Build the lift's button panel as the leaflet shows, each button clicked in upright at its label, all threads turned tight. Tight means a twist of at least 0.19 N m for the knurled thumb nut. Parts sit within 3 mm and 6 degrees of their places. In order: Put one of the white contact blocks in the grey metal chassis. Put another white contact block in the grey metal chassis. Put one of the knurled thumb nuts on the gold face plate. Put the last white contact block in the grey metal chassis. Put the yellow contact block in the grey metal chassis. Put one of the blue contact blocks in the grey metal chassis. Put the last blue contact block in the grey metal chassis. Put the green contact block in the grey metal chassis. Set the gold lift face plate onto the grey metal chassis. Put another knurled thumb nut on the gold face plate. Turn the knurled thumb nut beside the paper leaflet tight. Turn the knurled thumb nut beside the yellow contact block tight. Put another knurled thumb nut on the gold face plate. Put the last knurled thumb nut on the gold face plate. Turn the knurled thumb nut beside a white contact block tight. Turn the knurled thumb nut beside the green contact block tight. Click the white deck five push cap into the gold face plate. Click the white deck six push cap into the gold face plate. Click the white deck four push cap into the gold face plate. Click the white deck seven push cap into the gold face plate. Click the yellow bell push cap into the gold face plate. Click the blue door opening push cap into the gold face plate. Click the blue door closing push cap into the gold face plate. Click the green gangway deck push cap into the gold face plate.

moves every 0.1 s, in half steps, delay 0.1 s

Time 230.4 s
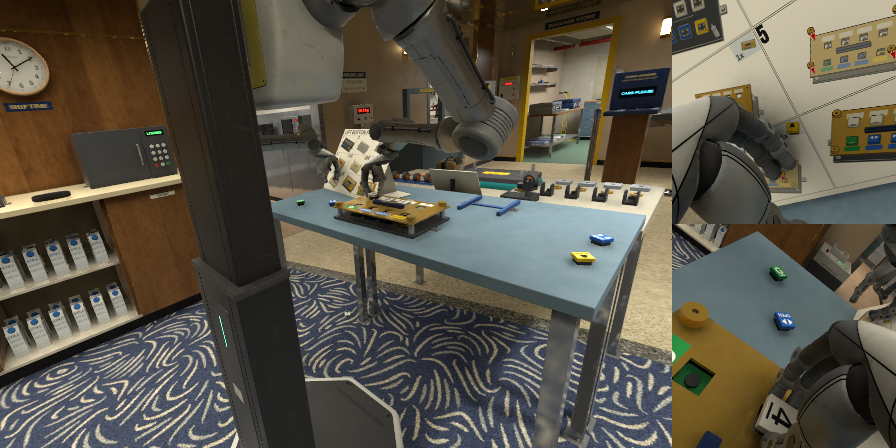C519 R527570524500600500433500574026t515529634i526571635m507572635r489547561e577516425 L488571611500600500434500425045t513480635i526419636m507419636r489456571e399514541

Rt502521494
Rt502521494 L500490497
R498500499t502521494 L500472497
R497502498t502521494 L494448501
R497504498t502521494 L486424510
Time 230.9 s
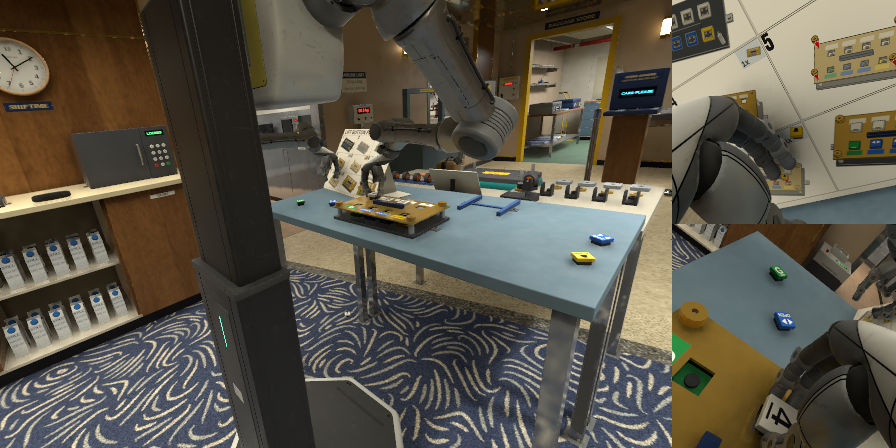C519 R527571524500600500433500574026t515529634i526571635m507572635r489547561e577516426 L488568611500600500434500425045t513480635i526419636m507419635r489456571e399513541

R498506496t502521494 L473412520
R500506497t502521494 L463412528
R500504497t502521494 L461422531
Rt502521494i498489497 L467438526
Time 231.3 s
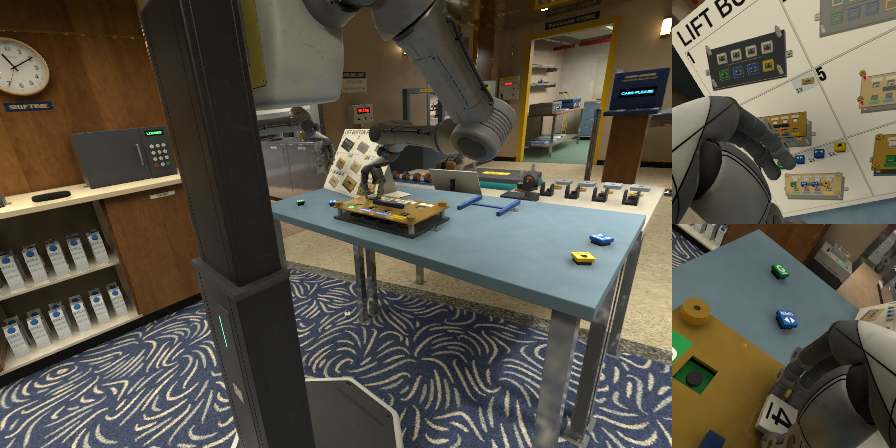C519 R527572524500600500433500574026t515529634i526571635m507572635r489547561e576517425 L482551616500600500434500425045t513480635i526419636m507418635r489456571e393504546

R500500497t502521494 L478458517
Rt502521494 L489478505
Rt502521494
Rt502521494
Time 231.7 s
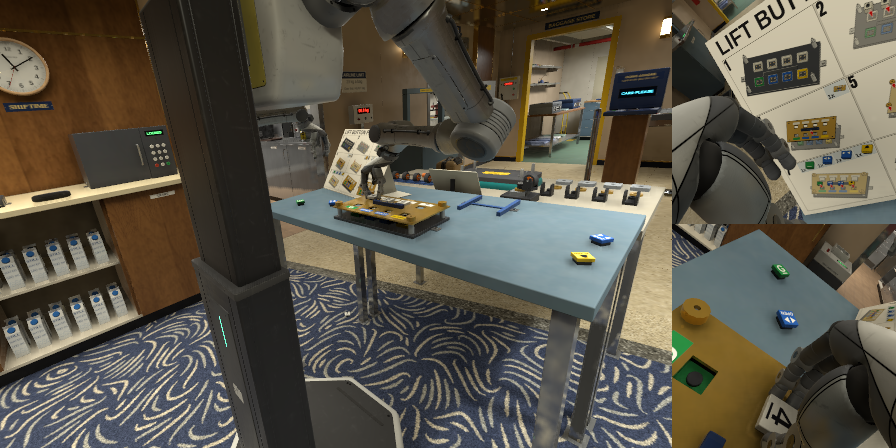C519 R527572524500600500433500574026t515529634i526571635m507572635r489547561e576517425 L478544619500600500434500425045t513480635i526419636m507418635r489456571e389497549

Rt502521494
R500496497t502521494 L490496500500502500500t500499500i500501500m500501500
R500492497t502521494 L467492506498506503500
R500488497t502521494 L439486510497512505500
R500494497t502521494 L416482514494516505500
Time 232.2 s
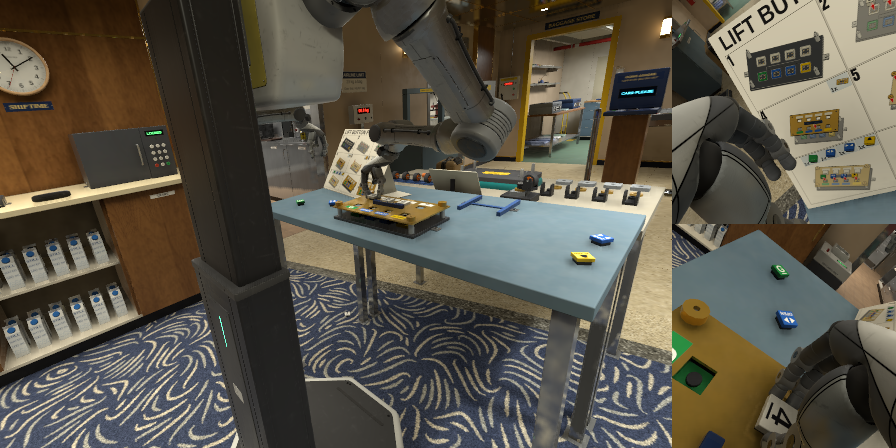C519 R527572524500600500433500574026t515529634i526571635m507572635r489547561e576517425 L474544620498600499432498427044t514479635i526419636m507419635r489456571e387495549

R500502497t502521494 L407480517494518505500
R500506497t502521494 L404480517493520507500e460436501
R500506497t501521494 L405480516494520508500
Rt501521494 L407480517494520508500
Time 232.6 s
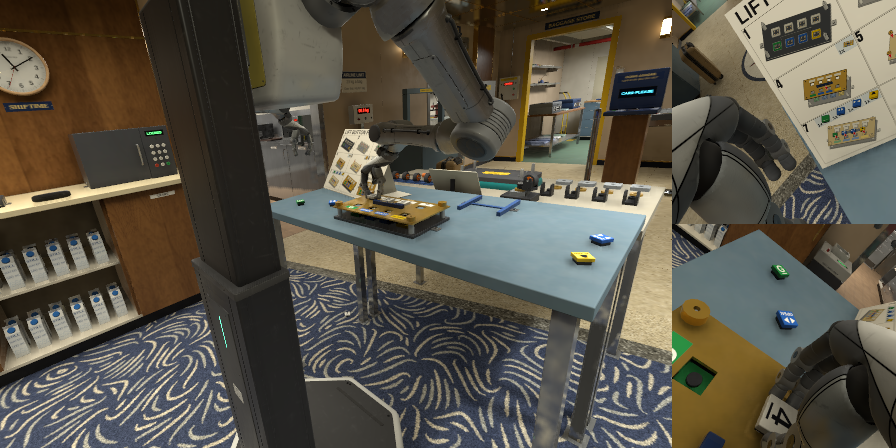C519 R526572524500600500433500574026t515529634i526571635m507572635r489547561e576517425 L452540625493600495422491438043t514479635i526420636m507419635r489456571e375479549

Rt501521494 L406480519493520510500
Rt501521494 L404480517493520510500
Rt501521494 L404480517495518511500
Rt501521494 L404480517496518509500
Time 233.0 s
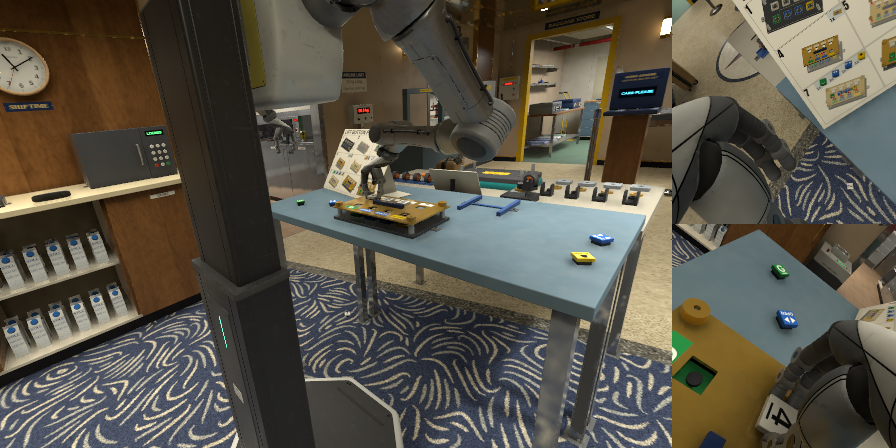C519 R526572524500600500433500574026t515529634i526571635m507572635r489547561e576517425 L435537628487599492415485449043t514479635i526420636m507419635r489456571e372471549

Rt501522494 L404480517496520509500
Rt501521494 L405480516496520509500
Rt501521494 L411482515495518511500
Rt501521494 L420484512496516509500
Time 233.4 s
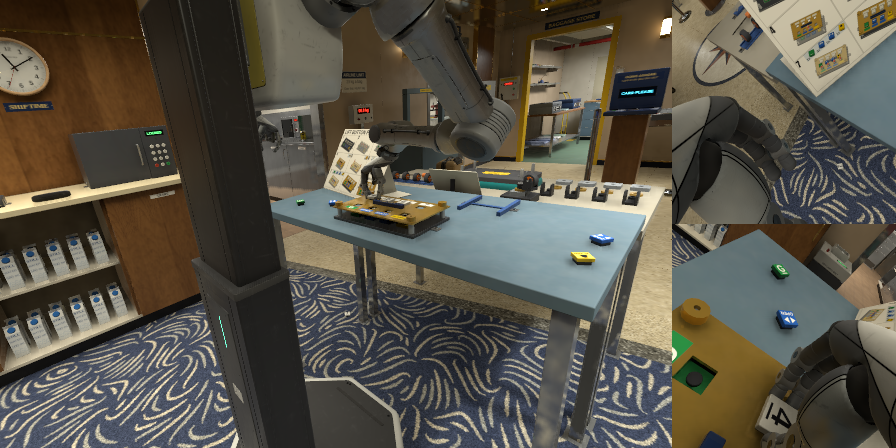C519 R526572524500600500433500574026t515529634i526571635m507572635r489547561e576517425 L413533633479597491410477463043t514479635i526420636m507419635r489456571e370464549

Rt501521494 L441486507497512508500
Rt501521494 L469492502
Rt501521494 L491496499500502503500
Rt501521494
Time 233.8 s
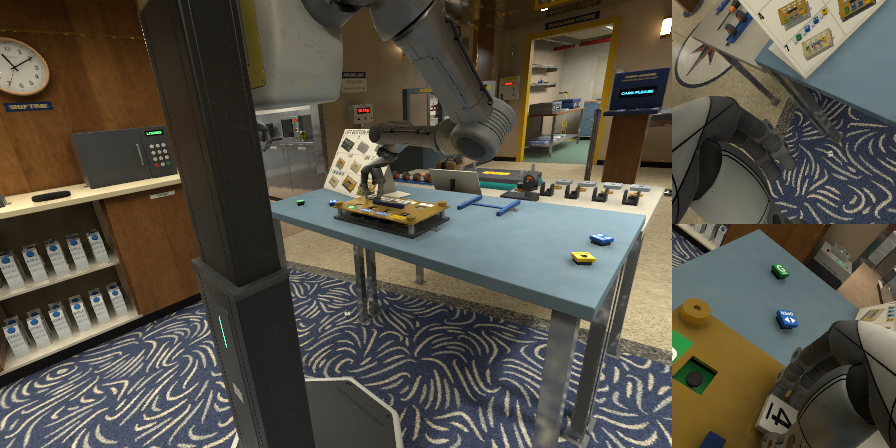C519 R526572524500600500433500574026t515529634i526571635m507572635r489547561e576517425 L405532635476597491409474468043t514479635i526420636m507419635r489456571e371463550

Rt501521494
Rt501521494
Rt501521494
Rt501521494
Rt501521494
Rt501521494 L499496494
Rt501521494
Rt501521494
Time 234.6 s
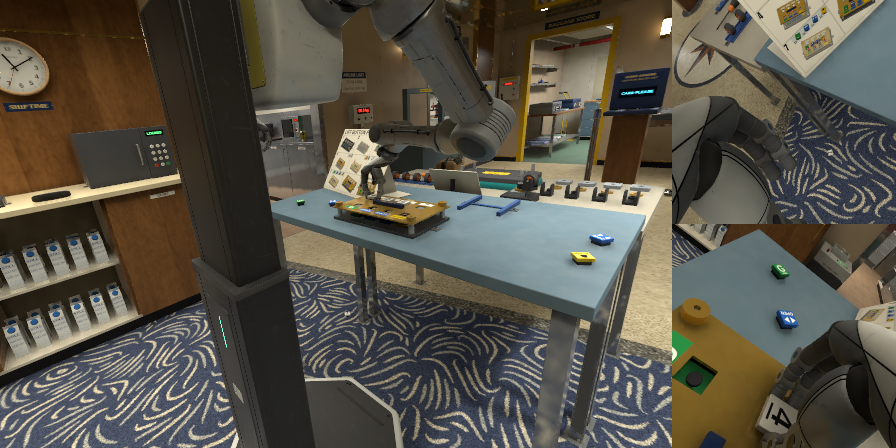C519 R526572524500600500433500574026t515529634i526571635m507572635r489547561e576517425 L405532635475597492409474468043t514479635i526420636m507419635r489456571e371463550

Rt500518495i499491498m500492497
Rt500508498i500496499m500496499
R501498496t500499500i500501500m499500500
Rm500501500 L501498496
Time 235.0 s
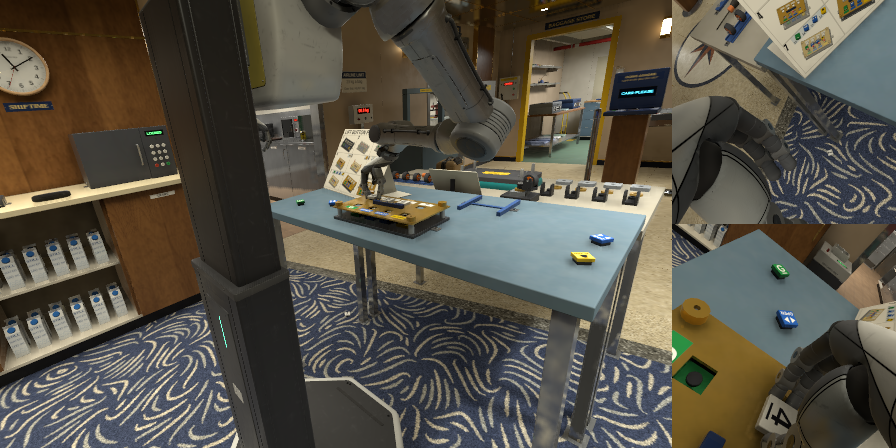C519 R527572524500600500433500574028t515528634i526571635m507572635r489547561e576517425 L405532635475597492409474468043t514479635i526420636m507419635r489456571e371463550

R500498497i500501500
Rt500500499i500501500m500501500
R500496497t500498500i500502500m500502500
R498484499t499496500i500504500m500504500
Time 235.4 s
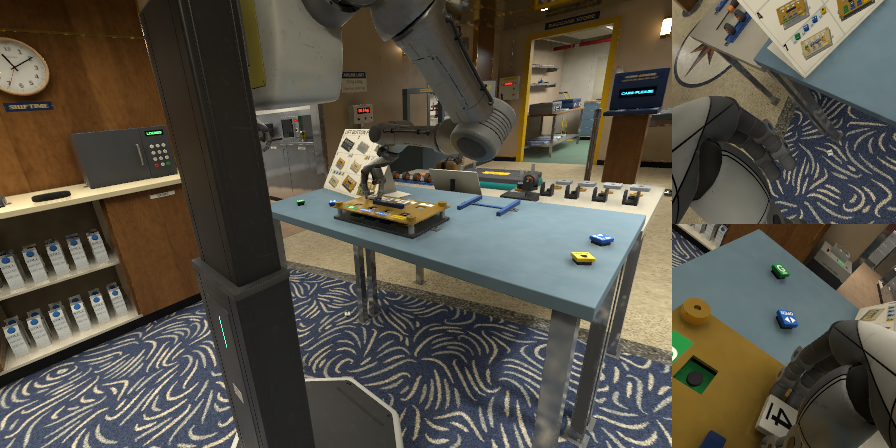C519 R527572524500600500433500574031t515526634i526573635m507574635r489547561e576517425 L405532634475597492409474468043t514479635i526420636m507419635r489456571e371463550

R499468502t500499501i500499500m500499500r500497508
R499468502t501504500i500494500m500494500r500497511
R500478500t501509500i500490500m500490500
R500488497t502511500i500489500m500489500
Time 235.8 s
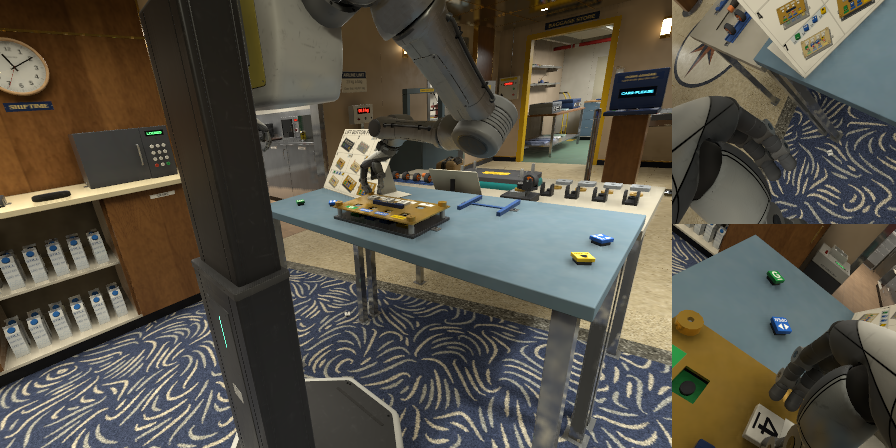C519 R526567525500600500433500574028t515527634i526571635m507571635r489543570e577516426 L405532634475597492409474468043t514479635i526420636m507419635r489456571e371463550

Rt502511500i500495500m500495500
R500498497t500504500
Rt500507498i499494499m500494498r500500498
R500500497t500501500i500498500m500498500r499500500
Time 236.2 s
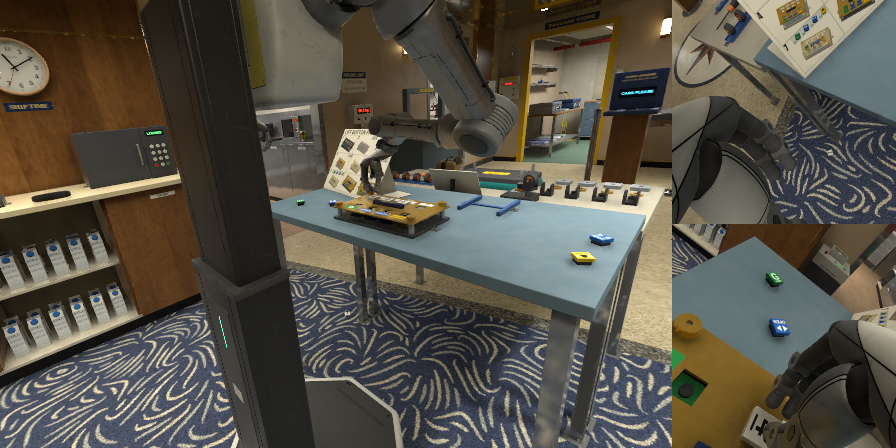C519 R526566525500600500433500574010t516537634i526564635m507564635r489544571e578515426 L405532634475597492409474468043t514479635i526420636m507419635r489456571e371463550

R500502497t500501500i500499500m500499500r500500501
R500506497t500508498i499497499m500497499r500500499
R500508497t500500501i500501500m500501500r501500500
R500512497t500502500i500499500m500499500
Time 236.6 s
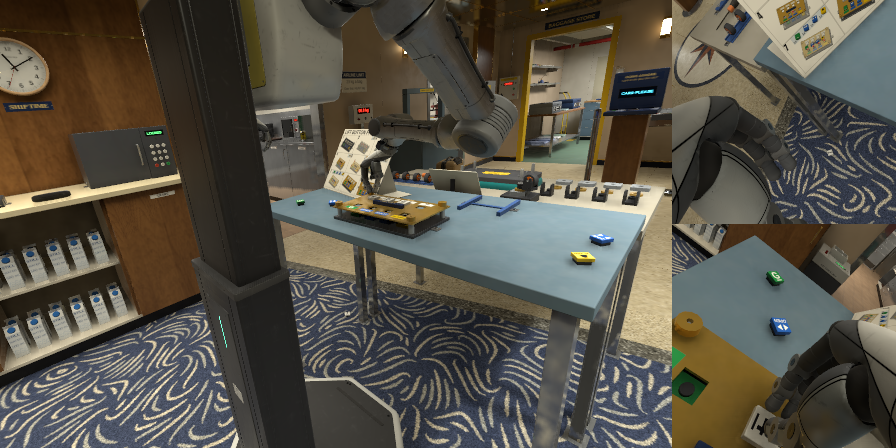C519 R526568525500600500433500574000t517543633i525559635m507560634r489544570e577515426 L405532634475597492409474468043t514479635i526420636m507419635r489456571e371463550

R500516497t499496501i500502501m500502501r500500501
R500520497i500501500
R500522497
R501526496
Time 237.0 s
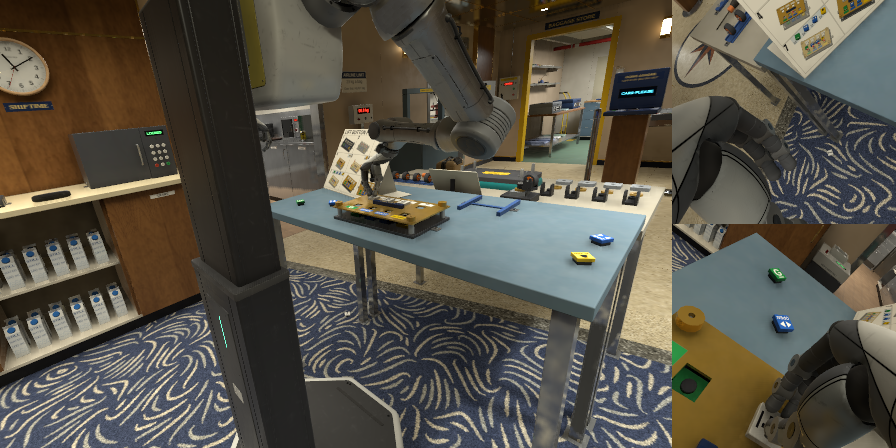C519 R526570525500600500433500574004t517540634i525560635m507561635r489544571e577516426 L405532634475597492409474468043t514479635i526420636m507419635r489456571e371463550

R501530496t500498501i501502501
R502532497
R502534497m500502501
Ri501503501
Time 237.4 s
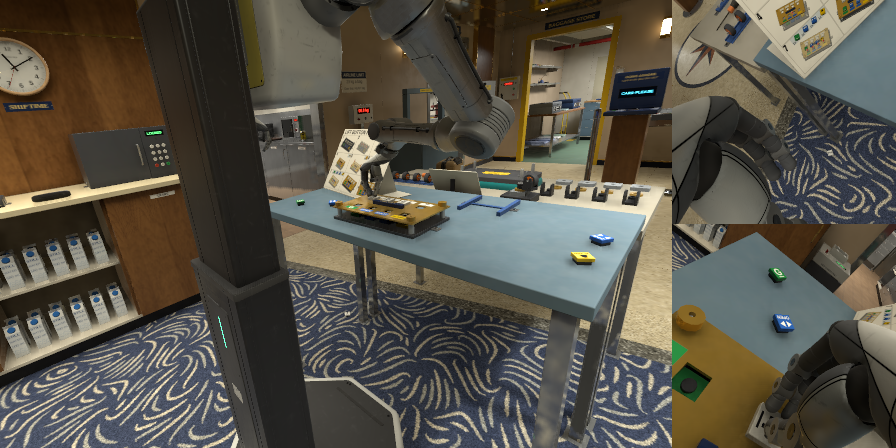C519 R526570525500600500433500574004t517540633i525560635m507561635r489544571e576516427 L405531634476597492409474468043t514479635i526420636m507419635r489456571e371463550

Rt499498502
R503526495i501504501
R502518494t499495502i501506502m500504501 L502498501
R501506496t498490502i500510502m500508501
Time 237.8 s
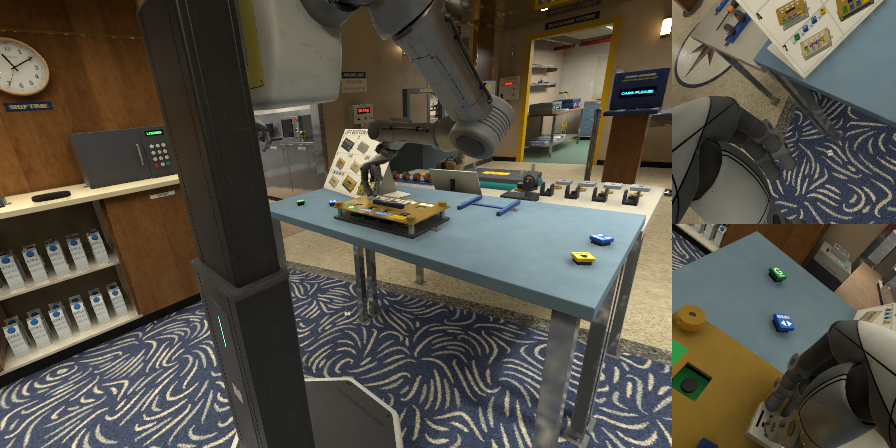C519 R526570525500600499433501574004t517542634i526561635m507562635r489544571e576516427 L405532634476597492409474468043t514479635i526420636m507419635r489456571e371464550

R501492496t498486501i500512501m500511501
R501472496t497485501
R501448491i500500499m500501500
R518440468t500501499i500497499m500497499
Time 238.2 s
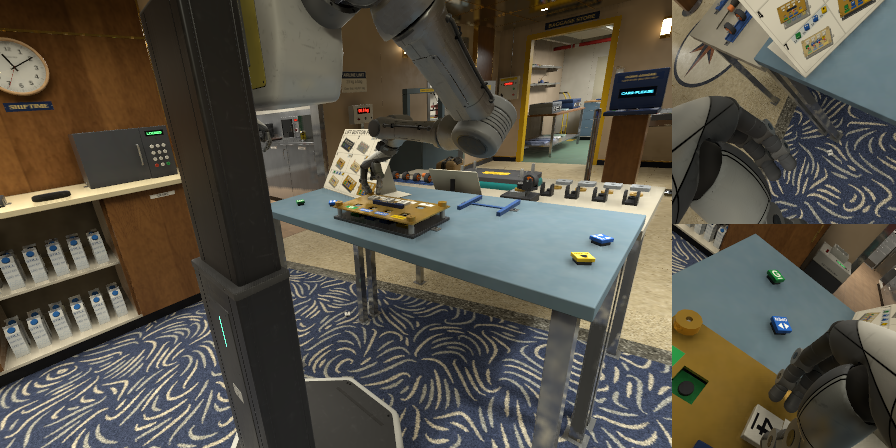C519 R526567525500600499433501574028t515528635i526572636m507572636r489544571e577516427 L405532635475597492409474468043t514479635i526420636m507419635r489456571e371463550

R541448436502502501500i500498499m500498499
R559466410500506500500t500500499i500503500m500503500
R568484394500506500500t499495500i500507500m500507500
R571494391500506500500t499491500i500510500m500510500
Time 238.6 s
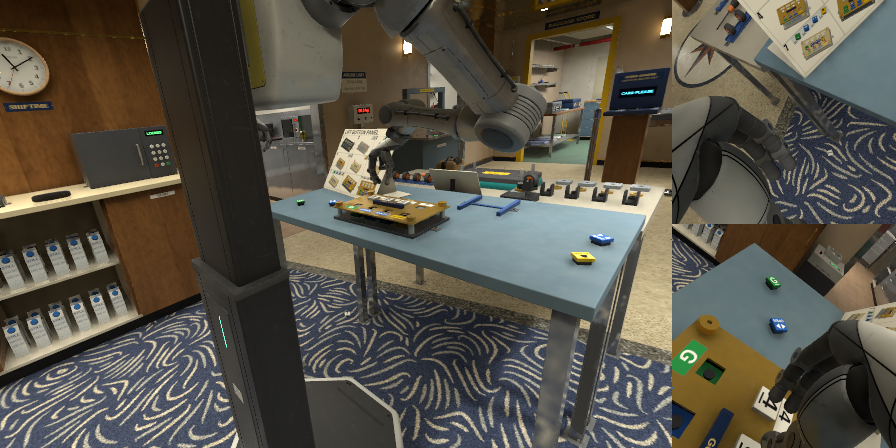C519 R535557512500600500435500576027t515529634i526572635m507572636r489544571e585512416 L405532635475597492409474468043t514479635i526420636m507419635r489456571e371463550

R570498388499506502500
R572500389497506500500
R572500389497504500500
R572500389498504499500
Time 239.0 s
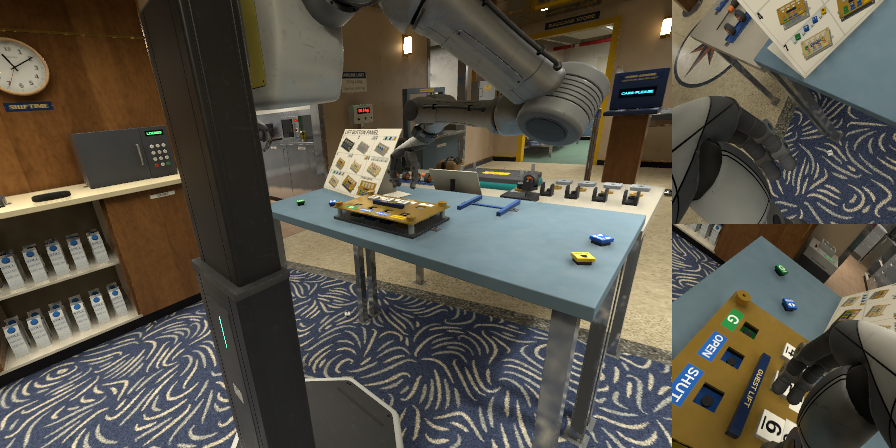C519 R549557490500600501438500579043t514521634i526580635m507580635r489544571e593507391 L405532634475597492409474468043t514479635i526420636m507419635r489456571e371463550

R572500389500506500500
R572502389499506502500
R572500389499506502500
R573500390498506499500
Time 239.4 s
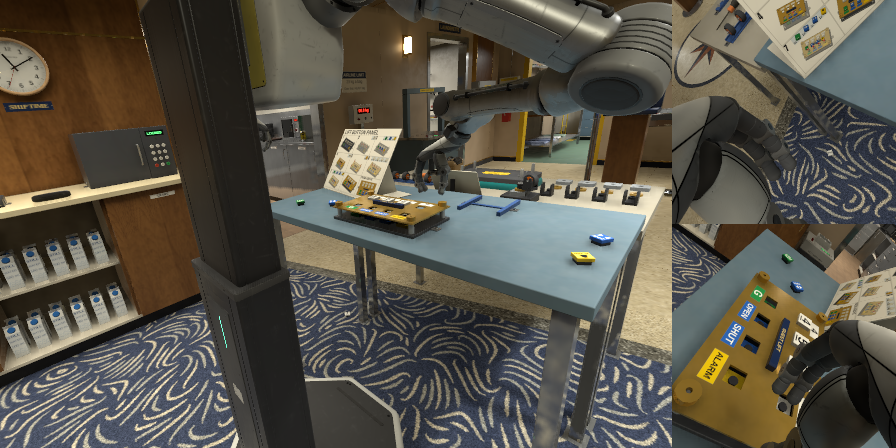C519 R564557467500600501441499581043t514521634i526581635m507581635r489544571e596495366 L405531634475597492409474468043t514479635i526420636m507419635r489456571e371463550

R572500389498506499500
R569500392497506500500
R568500398500506500500
R556500415500504500500
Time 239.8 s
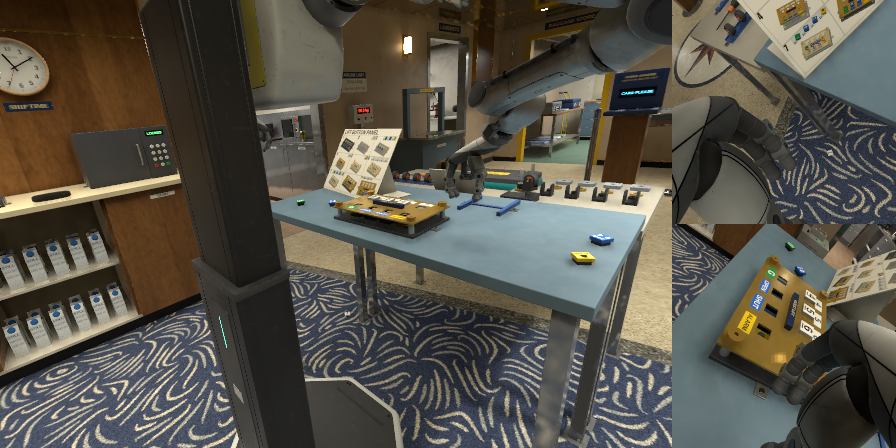C519 R578557445500600500445500583043t514521634i526581635m507581635r489544571e596476346 L405532634475597492409474468043t514479635i526420636m507419635r489456571e371463550

R542500434
R524500463498502499500
hold
hold
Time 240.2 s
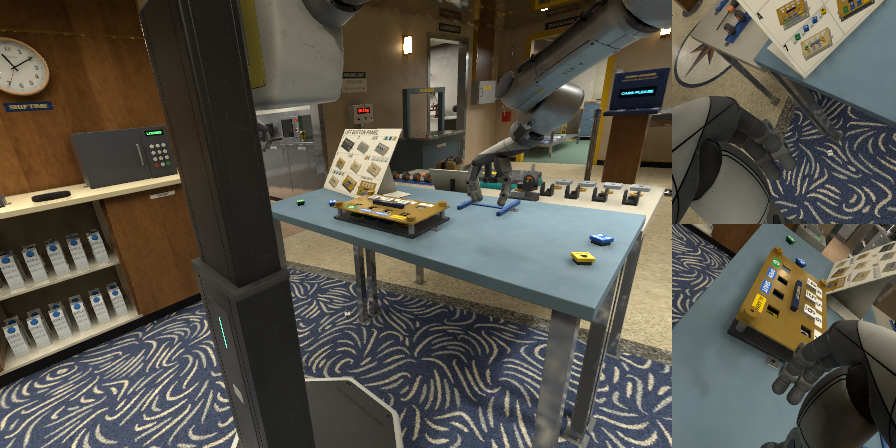C519 R586557434500600500447500585043t514521634i526581635m507581635r489544571e594464338 L405532634475597492409474468043t514479635i526420636m507419635r489456571e371463550

hold
hold
hold
R498500496
R498502496
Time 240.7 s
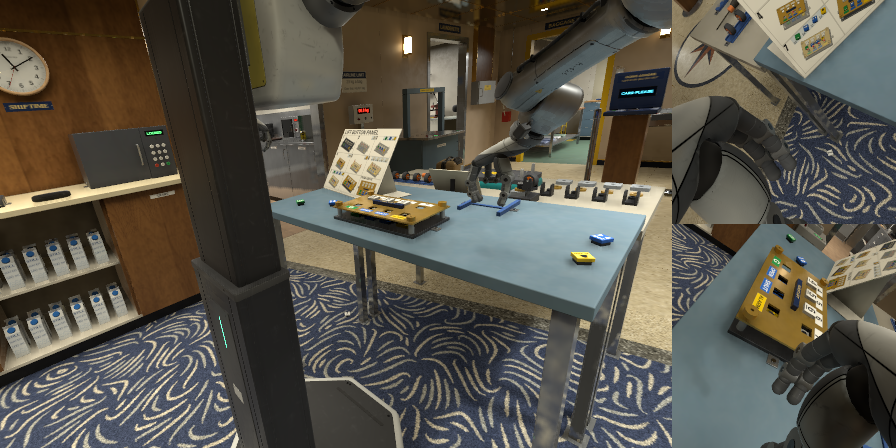C519 R586557434501600500447500585043t514521634i526581635m507581635r489544571e594464338 L405532634475597492409474468043t514479635i526420636m507419635r489456571e371463550

hold
hold
hold
L520484485t500498500i500501500m500501500
L544470470499498502500t501493499i500503499m500503499r500500499
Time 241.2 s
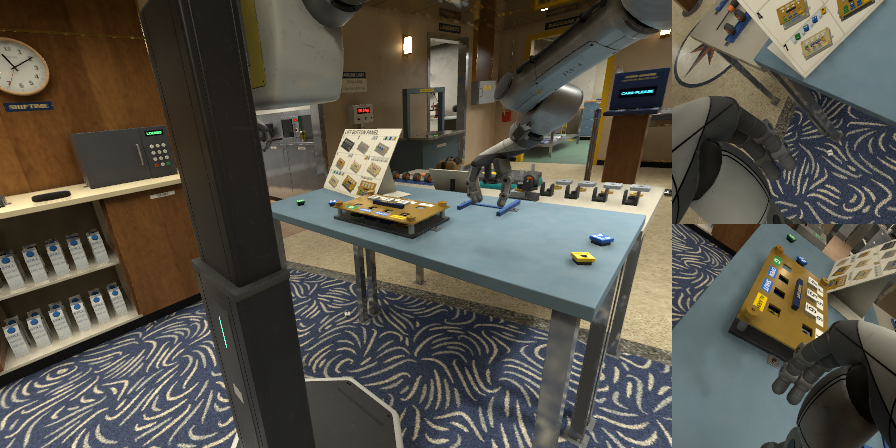C519 R585557434501600500447500585043t514521634i526581635m507581635r489544571e594464338 L405532634475597492409474468043t514479635i526420636m507419635r489456571e371463550

L567454454t500498500i500502500m500501500r500500501
L581444445499496504500m500501500r500500501
L590440439498496503500
L593438439498496503500t500501500
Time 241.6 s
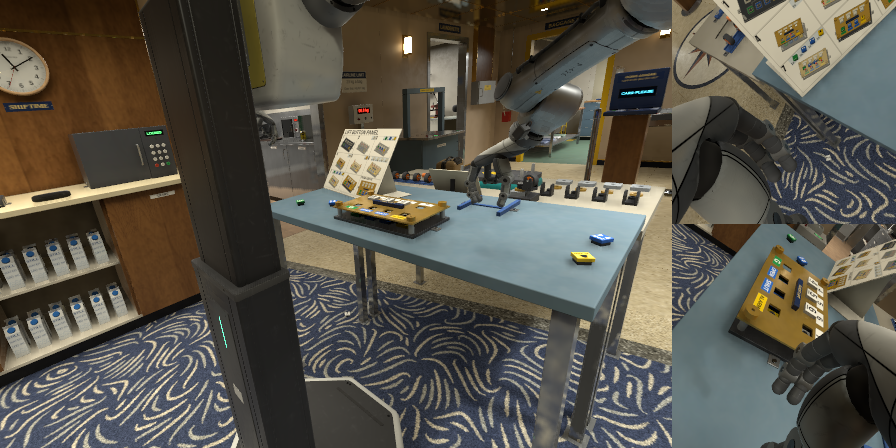C519 R585557434501600500447500585043t514521634i526581635m507581635r489544571e594464338 L417524627474596491410472467038t514476634i526422636m507421635r489456572e368457548

L593440441499496502500r500500499
L595442443499496502500e516452516
L598448442496496502500e524452522
R500498497 L601452444496496502500
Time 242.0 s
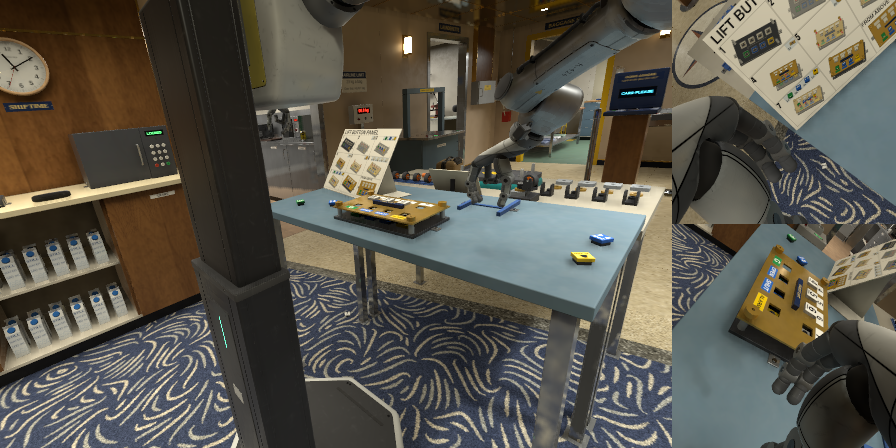C519 R585558434501600500447500585043t514521634i526581635m507581635r489544571e594464338 L436512615471595490412469465039t514477634i526422636m507422635r489456571e368448549

L606456448499496502500
L608462452499496502500e551492542
L611470454497494500500e557536548
L613478458497494500500
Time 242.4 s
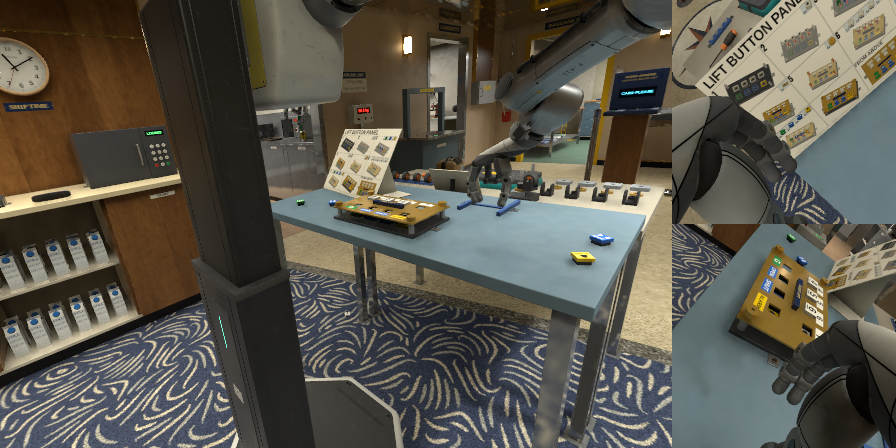C519 R586557434501600500447500585043t514521634i526581635m507581635r489544571e594464338 L457504604469594488414466463039t514477634i526422636m507422635r489456571e376441556

L617484463499496502500
L618494466498498503500
L618498469499496502500
L617504470499496502500
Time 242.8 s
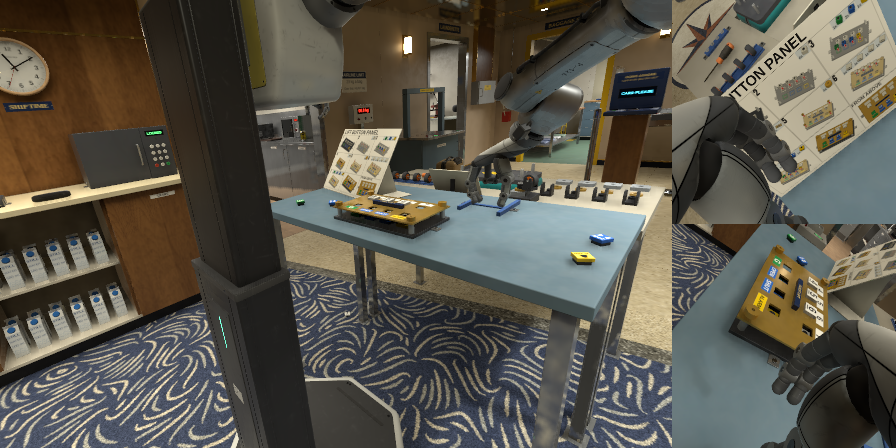C519 R585557434501600500447500585043t514521634i526581635m507581635r489544571e594464338 L481501596467593485416464461039t514477634i526422636m507422635r489456571e393455567

L610506473
L603508476499498502500
L599508478499496502500
L598510479
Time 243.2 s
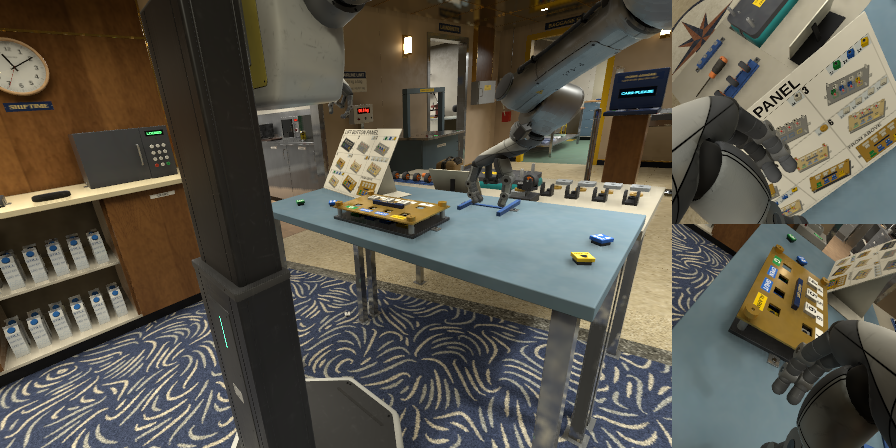C519 R586557434501600500447500585043t514521634i526581635m507581635r489544571e594464338 L504502591466592483417462459039t514477634i526422636m507422635r489456571e415465574

L598510479499498502500
L601510479499498502500
L601508479
L599510478500498500500
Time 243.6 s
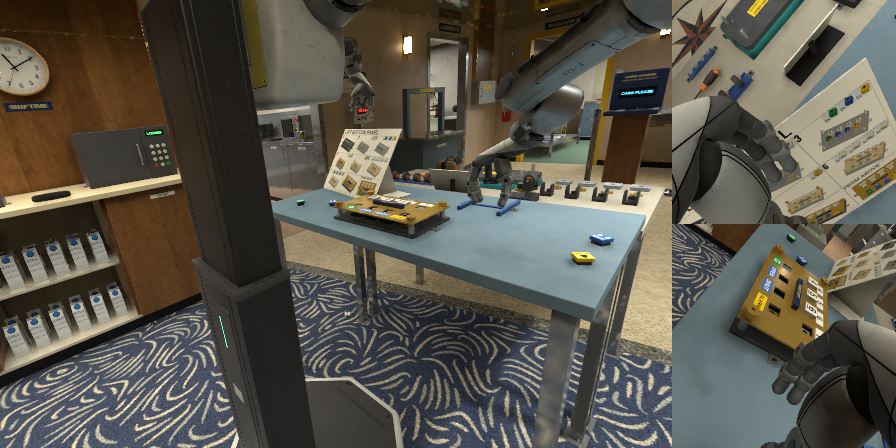C519 R586557434501600500447500585043t514521634i526581635m507581635r489544571e594464338 L525504587464591481419459458039t514477634i526422636m507422635r489456571e437470576

L597510478500496500500
L596510480500496500500
L583508483500498500500
L566506486500498500500
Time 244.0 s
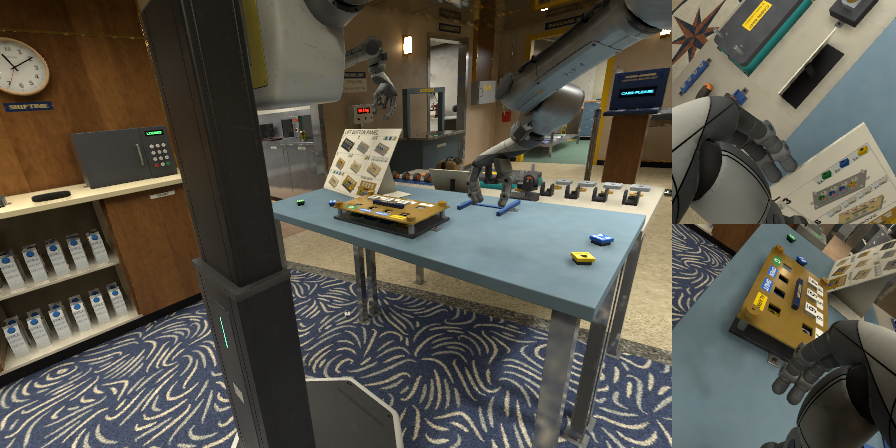C519 R586557434501600500447500585043t514521634i526581635m507581635r489544571e594464338 L546506582463591480420458456039t514477634i526422636m507422635r489456571e458471574

L537502492
hold
hold
hold
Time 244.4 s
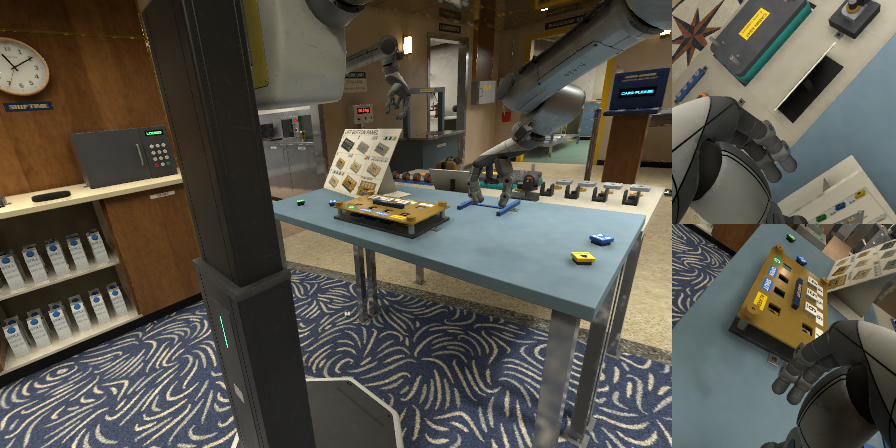C519 R586558434500600500447500585043t514521634i526581635m507581635r489544571e594464338 L556507580463590479421457456039t514477634i526422636m507422635r489456571e468471571

hold
hold
L497500500
L496500502
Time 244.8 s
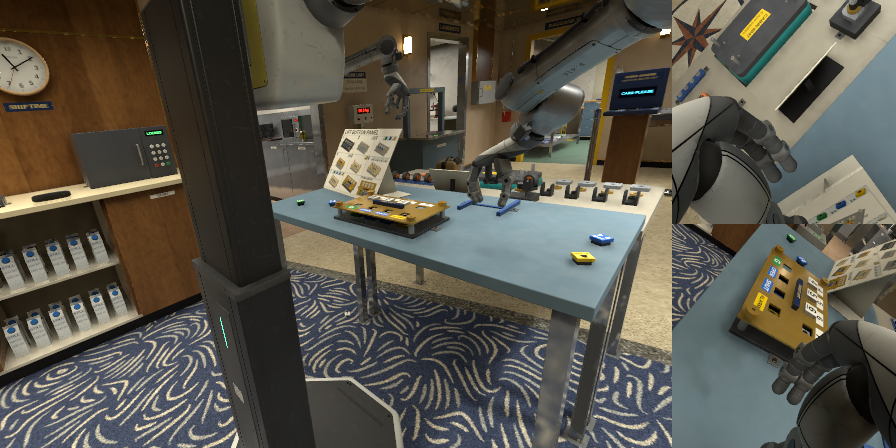C519 R586557434501600500447500585043t514521634i526581635m507581635r489544571e594464338 L556507581463591480421458456039t514477634i526422636m507422635r489456571e468471571

L493500503
hold
hold
hold
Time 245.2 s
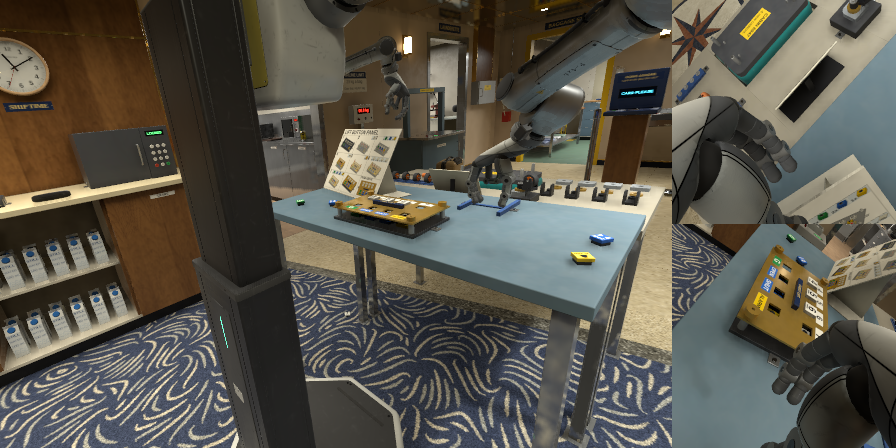C519 R586557434500600500447500585043t514521634i526581635m507581635r489544571e594464338 L555508581463591480421458456039t514477634i526422636m507422635r489456571e467471571

L505514489497500505500
L511530478496500509500
L511542474495500511500
L507544473496500509500
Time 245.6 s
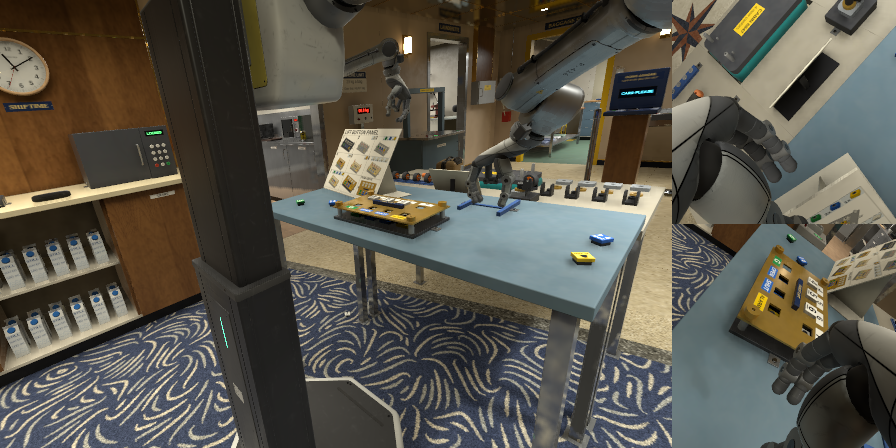C519 R586557434501600500447500585043t514521634i526581635m507581635r489544571e594464338 L557511579460589478422455456039t514477634i526422636m507422635r489456571e470472570

L495544479497500505500
L484540484t500497500i500503500m500501500
L478536489t501494500i500506500m500505500
L479530492i500506500
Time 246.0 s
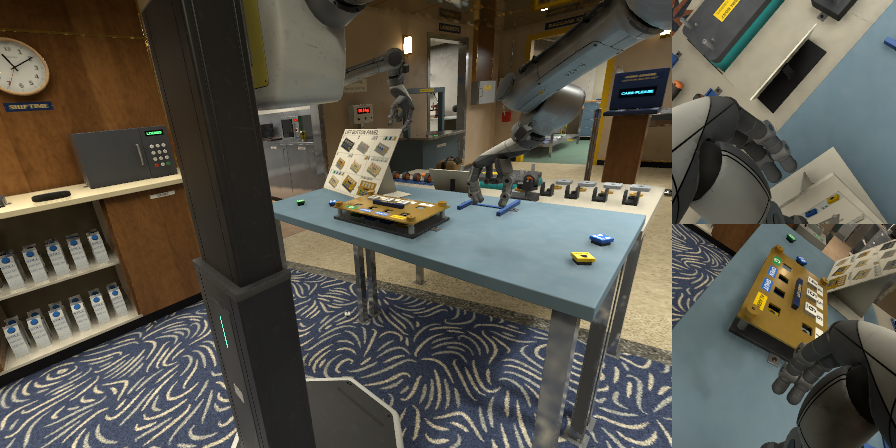C519 R586558434500600500447500585043t514521634i526581635m507581635r489544571e594464338 L557520574456587476424450458038t514476634i526423636m507422635r489456571e471477568

L487518493500500500500t501495500i500506500m500505500
Lt501495500i500506500m500505500
Li500506500m500505500
Lt501496500i500506500m500505500
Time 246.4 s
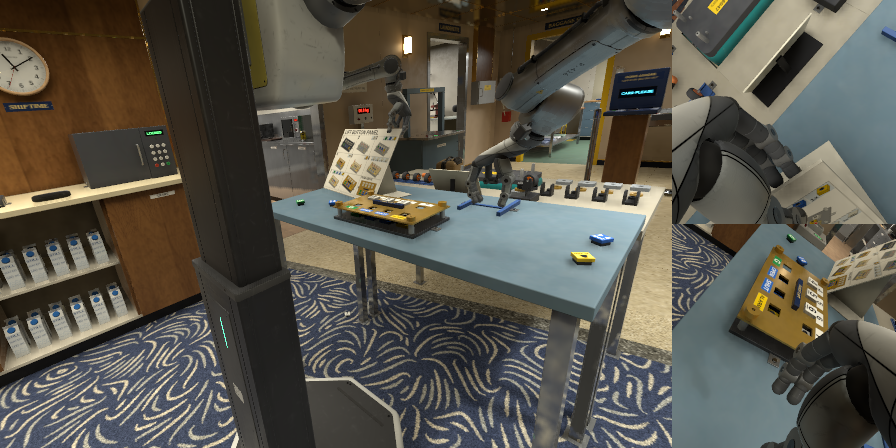C519 R586557434501600500447500585043t514521634i526581635m507581635r489544571e594464338 L554524573456587476425450458023t515469634i526431636m507428635r489456571e469480568

Lt501496500i500506500m500505500
Lt501495500i500506500m500505500
L498498499t501495500i500507500m500505500
L505498496500498500500t501495500i500507499m500505500
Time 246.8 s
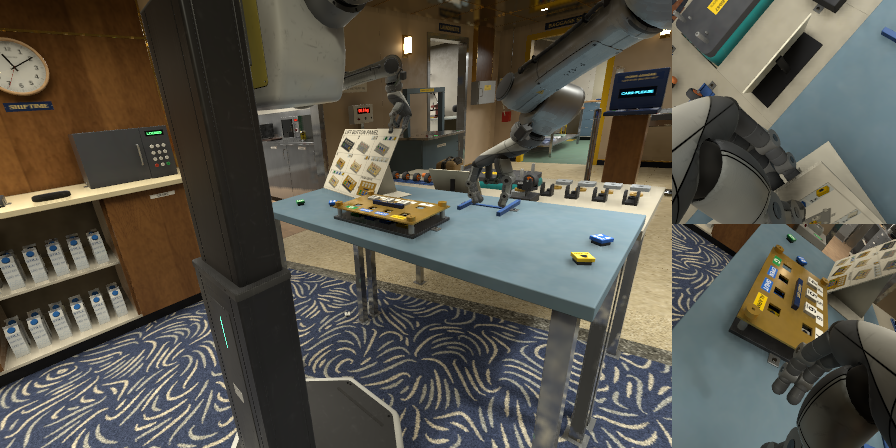C519 R586558434500600500447500585043t514521634i526581635m507581635r489544571e594464338 L555524573456587476425450458011t516464634i526438636m507435635r489456571e469480568

L515498493500494500500t501495500m500505500
L523498489500492500500t501495500m500505500
L528498485500490500500t500500499i499500500m500505500
L533500482500490500500t501495498i499502499m500501499
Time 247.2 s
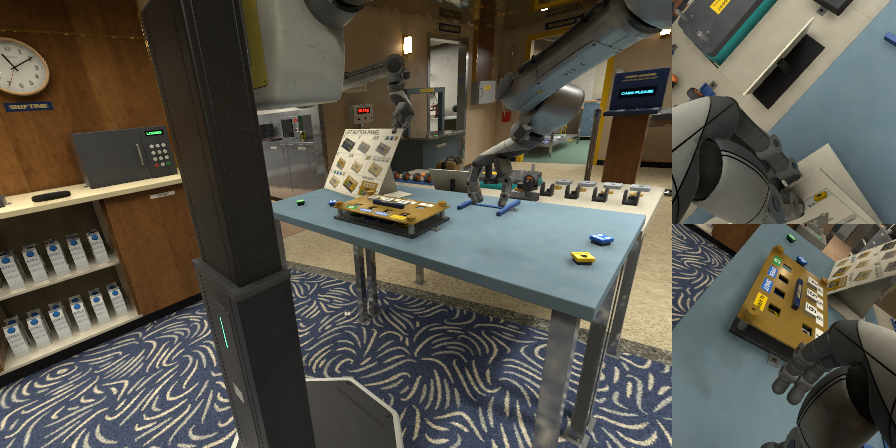C519 R586557434501600500447500585043t514521634i526581635m507581635r489544571e594464338 L558524572457586474426450455001t517460635i526444635m507441635r489456571e472480567

L538500481500488500500t501489497i498505499m500502498r500500498
L542498479501488498500t502484495i498507498m500504497r500500497
L542498479501486498500t501485495i498507497r500500497
L542500479501486498500t501485495i498508497m499506497r500500497
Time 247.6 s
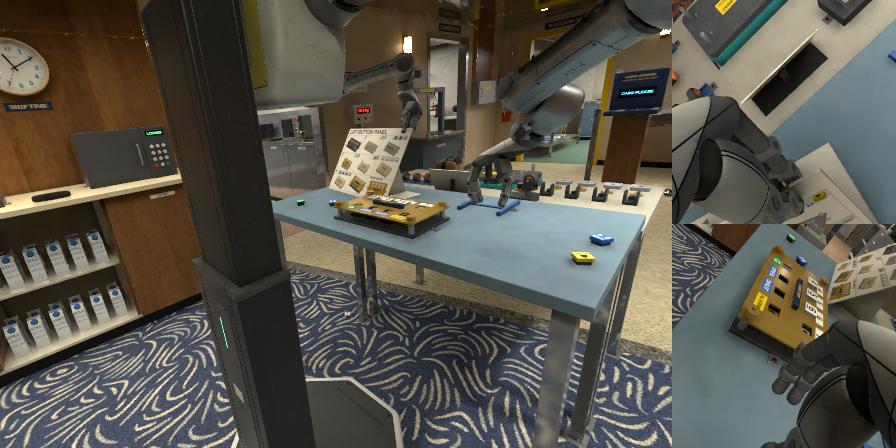C519 R586557434501600500447500585043t514521634i526581635m507581635r489544571e594464338 L566524568459586471430450449000t517459634i525444636m507443635r489456569e480479563

L540500479500486500500t501485495r500500497
L538500478500488500500t501485495r500500497
L534500473500492500500t501485495i499507497r500499497
L532500466501496498500t501485495m500505498r500499497
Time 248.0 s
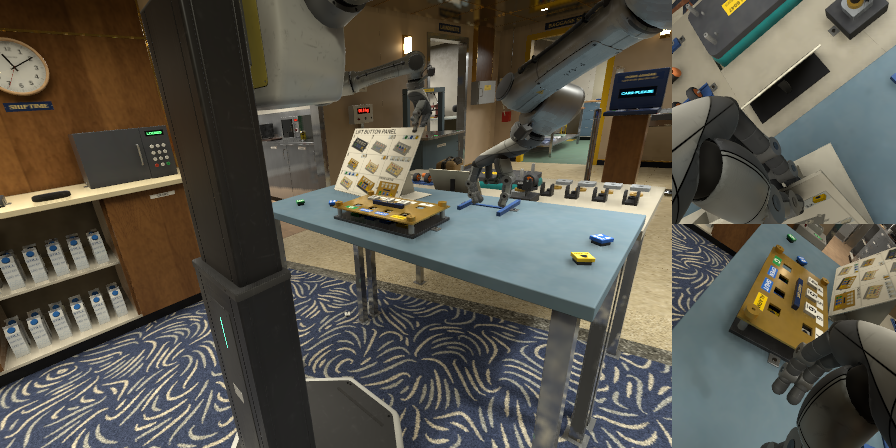C519 R586558434501600500447500585043t514521634i526581635m507581635r489544571e594464338 L576524563462586467436449442000t517459634i525445636m506443634r489456565e491478558

L526498467t501485495r500499497
L521498471t501485495
L515500479t501485495r500499498
L507500487t501485495
